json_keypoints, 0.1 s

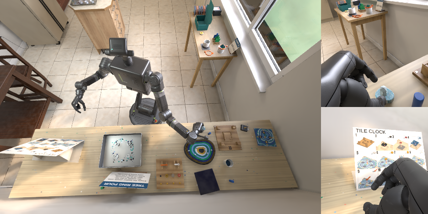R 417 -326 176, 49 48 -72, 87 -28 41, 14, tips 15 26 125, 15 67 125, 7 43 74, -10 40 66, -21 39 59. L 172 717 67, -28 50 -82, 96 19 -20, 16, tips 15 -25 124, 15 -69 125, 6 -43 74, -10 -40 66, -22 -39 59. Base. Camera 560 484 1154, -38 -16 -91, -35 94 -2
{"right": {"points": [358.2, -384.5, 262.4, 402.8, -321.8, 168.8, 432.1, -331.1, 182.6], "thumb": [14.9, 26.4, 124.6], "index": [14.9, 66.7, 125.3], "middle": [6.6, 43.4, 73.9], "ring": [-9.9, 40.1, 65.8], "little": [-21.4, 38.7, 59.2]}, "left": {"points": [205.5, 657.3, 165.7, 189.6, 720.4, 63.3, 155.2, 713.5, 70.6], "thumb": [15.2, -25.0, 124.4], "index": [14.9, -68.5, 125.2], "middle": [6.2, -43.0, 73.9], "ring": [-10.0, -39.8, 66.1], "little": [-21.5, -38.9, 59.4]}, "base": [0.0, 0.0, 0.000]}

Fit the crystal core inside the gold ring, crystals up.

{"right": {"points": [358.0, -384.5, 262.7, 402.6, -321.8, 169.1, 432.0, -331.1, 183.0], "thumb": [15.0, 25.7, 124.3], "index": [14.8, 66.7, 125.2], "middle": [6.5, 43.6, 73.7], "ring": [-9.9, 40.1, 66.0], "little": [-21.2, 38.7, 59.2]}, "left": {"points": [193.9, 661.5, 149.6, 176.2, 724.3, 47.4, 142.2, 716.9, 54.9], "thumb": [15.2, -24.7, 124.4], "index": [15.5, -67.7, 125.2], "middle": [6.2, -43.4, 73.3], "ring": [-10.0, -39.8, 65.9], "little": [-21.1, -39.4, 59.1]}, "base": [0.1, -0.1, 0.000]}
